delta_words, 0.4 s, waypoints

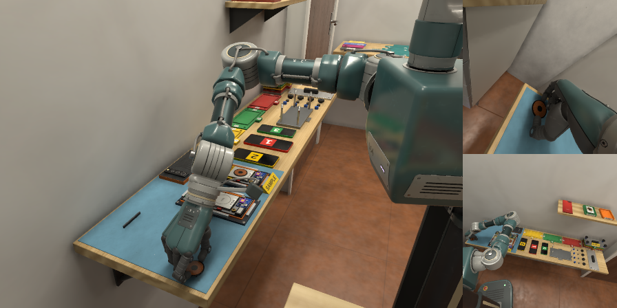R -75 521 471, -1 100 0, -47 0 -88, 21, tips 17 21 107, 17 71 107, 6 44 72, -10 40 64, -21 39 58. Base. Camera 1325, 0 48 88, 100 0 0

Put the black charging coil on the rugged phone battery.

R up 6 tipaway 0 close 15t500504498i501494498m500500495r500501496l500501497 B500500500
